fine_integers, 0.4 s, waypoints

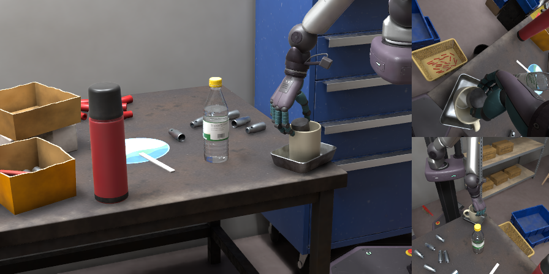R 390 208 118, -32 -23 -92, 74 54 -39, 48, tips 14 11 125, 21 75 125, 4 73 125, -13 69 122, -27 71 110. Camera 593 1969 737, 2 -94 -35, -100 -2 -1
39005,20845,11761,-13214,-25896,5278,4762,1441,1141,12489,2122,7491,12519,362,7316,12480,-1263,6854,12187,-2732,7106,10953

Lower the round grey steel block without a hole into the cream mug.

38420,20227,10761,-13914,-27316,1914,3162,1637,2926,12289,2098,6692,12428,371,6919,12401,-1264,6873,12188,-2744,7155,10952
